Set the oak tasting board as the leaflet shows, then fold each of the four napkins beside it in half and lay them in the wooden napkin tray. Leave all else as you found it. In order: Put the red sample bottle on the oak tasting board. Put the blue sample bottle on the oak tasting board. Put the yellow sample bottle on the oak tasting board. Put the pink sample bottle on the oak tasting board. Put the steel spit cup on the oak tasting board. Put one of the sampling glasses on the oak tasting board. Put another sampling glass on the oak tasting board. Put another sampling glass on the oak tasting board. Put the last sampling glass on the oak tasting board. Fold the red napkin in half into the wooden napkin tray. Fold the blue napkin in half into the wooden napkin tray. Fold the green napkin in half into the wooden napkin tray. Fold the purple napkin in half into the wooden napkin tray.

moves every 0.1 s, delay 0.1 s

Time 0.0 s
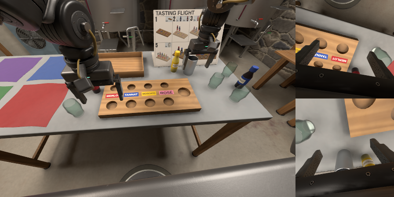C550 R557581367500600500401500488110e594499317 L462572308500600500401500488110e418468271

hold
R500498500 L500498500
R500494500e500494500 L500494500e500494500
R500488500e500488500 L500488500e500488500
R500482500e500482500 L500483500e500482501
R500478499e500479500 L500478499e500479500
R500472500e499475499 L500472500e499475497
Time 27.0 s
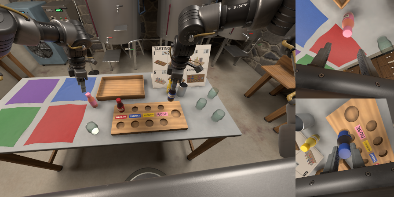C550 R530603354501600500479500402026e584512328 L405610360477596482561500420060e411519315

R449508495500483501500
R448508495500483500500e452503505
R449508495500483500500
R449507495500484500500
R449507494500484501500
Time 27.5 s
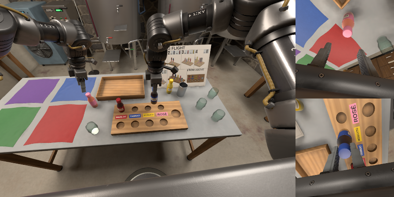C550 R503608352501600500510500401026e557515332 L405610360477596482561500420060e411519315

R450508495501484500500
R454509495501485500500
R460511496500486500500
R468513497500489501500
R478515498500492501500
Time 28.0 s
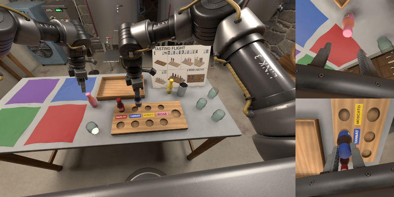C550 R483612350501600500533500406026e539519330 L405610360477596482561500420060e411519315

R488515499
R495513500
R499510500
R500506500
R500503500
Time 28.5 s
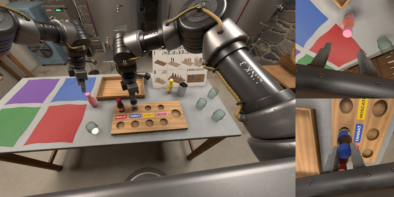C550 R478619349500600500537500407026e532525330 L405610360477596482561500420060e411519315

hold
hold
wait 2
R501501499
R501503500
R500505500
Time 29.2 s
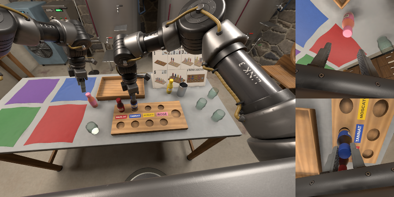C550 R478620349500600500537500407026e532525330 L405610360477596482561500420060e411519315

R500506500
R500506499
R500505500
R500505500
R500505500
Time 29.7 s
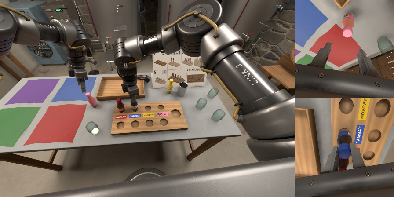C550 R478623349500600500537500407026e532528331 L405610360477596482561500420060e411519315

R500505499
R500505499
R500506499
R501505500
R501505500
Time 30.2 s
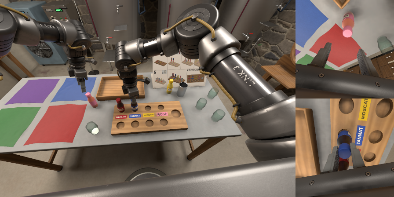C550 R478626349500600500537500407026e532529331 L405610360477596482561500420060e411519315

hold
R500499500
hold
hold
hold
